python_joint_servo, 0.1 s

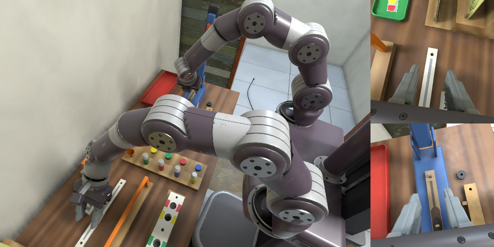R joints -11 30 31 84 -48 49 -48, 485 -233 133, 6 -56 -82, -99 -11 0, 40. L joints 11 44 38 60 -51 47 -57, 511 404 63, -5 57 -82, 100 9 0, 44. Torso joints 675. Base. Camera 208 466 730, 26 -61 -75, -88 -46 8
right.servo_j([-0.197, 0.521, 0.549, 1.470, -0.842, 0.861, -0.836])
right.gripper.move(0.040)
left.servo_j([0.189, 0.772, 0.661, 1.042, -0.892, 0.818, -0.990])
left.gripper.move(0.044)
torso.move(0.675)
base.move(0.000, 0.000, 0.000)

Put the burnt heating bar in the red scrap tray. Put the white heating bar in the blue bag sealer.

right.servo_j([-0.196, 0.530, 0.552, 1.465, -0.847, 0.857, -0.830])
left.servo_j([0.188, 0.781, 0.662, 1.037, -0.895, 0.816, -0.986])
